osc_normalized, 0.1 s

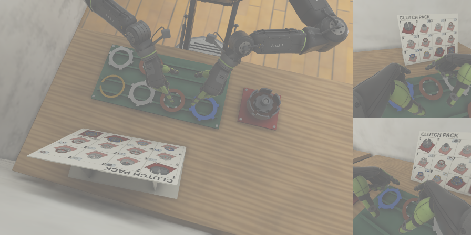R 524 -40 100, -7 57 -82, 99 12 0, 72, tips 15 -12 123, 15 106 124, 6 43 74, -10 40 66, -21 39 59. L 520 40 104, 7 -57 -82, -99 -11 -1, 71, tips 15 12 123, 16 -103 125, 6 -43 74, -10 -40 66, -21 -39 60. Base. Camera 873 87 881, -29 -11 -95, -25 97 -3

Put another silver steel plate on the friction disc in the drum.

[0.016, -0.136, -0.035, 0.001, -0.002, 0.006, -0.49, 0.000, 0.000, 0.000, 0.000, 0.000, 0.000, 0.000, 0.000, 0.000, 0.000, 0.000, 0.000, 0.000, 0.000, 0.000, 0.014, -0.138, -0.033, 0.000, 0.000, 0.000, -0.47, 0.000, 0.000, 0.000, 0.000, 0.000, 0.000, 0.000, 0.000, 0.000, 0.000, 0.000, 0.000, 0.000, 0.000, 0.000, 0.000, 0.000, 0.000]
